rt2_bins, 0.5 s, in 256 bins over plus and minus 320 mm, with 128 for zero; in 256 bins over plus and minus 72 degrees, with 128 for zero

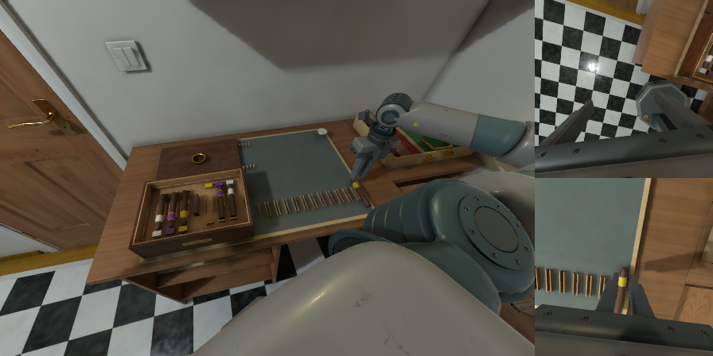R 282 -583 895, 0 0 -100, -42 -91 0, 22. L 483 374 1103, 0 0 -100, 0 -100 0, 128. Base. Head -37 50. Camera 114 -47 1431, 51 -38 -77, -60 -80 0

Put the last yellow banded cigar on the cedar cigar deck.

0 128 128 114 128 128 128 211 128 128 128 128 128 128 0 128 128 128 128 128
